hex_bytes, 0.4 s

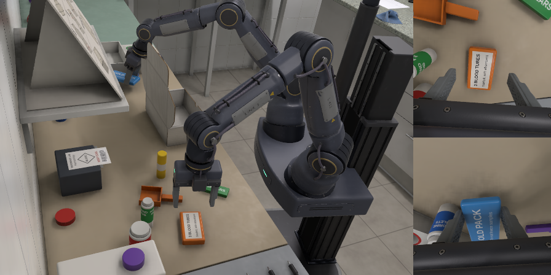R -216 775 1419, -28 95 11, -35 0 -93, 57. L 48 738 731, 0 100 -1, 99 0 15, 82. Base. Camera 826, 6 59 81, 99 -11 0

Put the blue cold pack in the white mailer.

A497C266176F82D6568A3800800800800800800402800800800
